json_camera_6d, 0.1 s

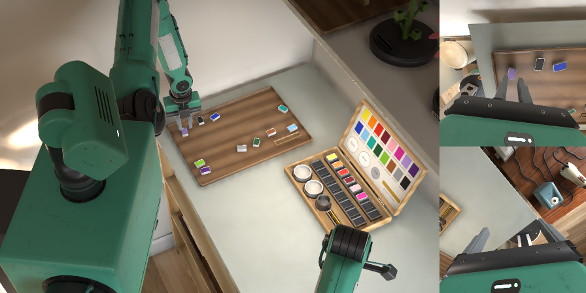R 264 329 1368, 4 64 77, -12 77 -63, 110. L -112 -70 1961, 5 65 76, 97 -20 11, 22. Camera 1509, -4 -64 -77
{"right": {"position": [0.264, 0.329, 1.368], "rotation": [0.992, 0.071, -0.105, -0.121, 0.766, -0.632], "gripper": 0.110}, "left": {"position": [-0.112, -0.070, 1.961], "rotation": [-0.226, -0.735, 0.639, 0.973, -0.202, 0.113], "gripper": 0.022}}

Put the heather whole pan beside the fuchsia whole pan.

{"right": {"position": [0.265, 0.329, 1.369], "rotation": [0.992, 0.071, -0.105, -0.121, 0.766, -0.632], "gripper": 0.110}, "left": {"position": [-0.115, -0.067, 1.968], "rotation": [-0.231, -0.734, 0.638, 0.972, -0.203, 0.117], "gripper": 0.022}}
